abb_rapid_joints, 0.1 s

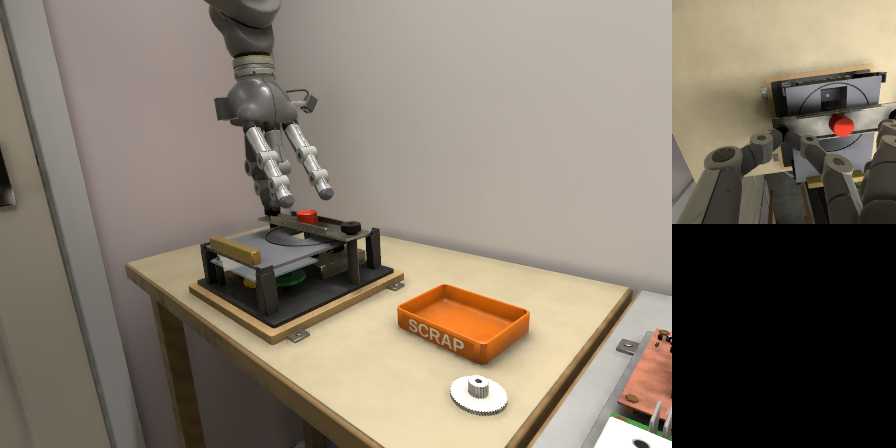R joints -15 21 -8 99 -20 72 99, 587 61 922, -1 -5 -100, -39 -92 5, 2, tips 0 -14 176, 30 120 161, 0 11 179, -30 120 161. Torso joints 625. Camera 138 -383 1028, 79 56 -25, 57 -82 -7
MoveAbsJ [-14.7,20.7,-8.4,99.1,-19.5,71.9,99.5], vmax, fine, tool0;
g_MoveTo 1.9;
Set_thumb [0.0,-14.3,176.0];
Set_index [30.3,120.4,160.8];
Set_middle [0.0,10.9,178.8];
Set_ring [-30.3,120.4,160.8];
Set_torso [625.0];

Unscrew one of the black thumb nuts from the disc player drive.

MoveAbsJ [-11.4,20.7,-4.3,99.2,-21.2,71.6,75.9], vmax, fine, tool0;
g_MoveTo 0.0;
Set_thumb [0.0,-9.5,174.0];
Set_index [30.3,112.6,166.6];
Set_middle [0.0,2.1,174.3];
Set_ring [-30.3,112.6,166.6];
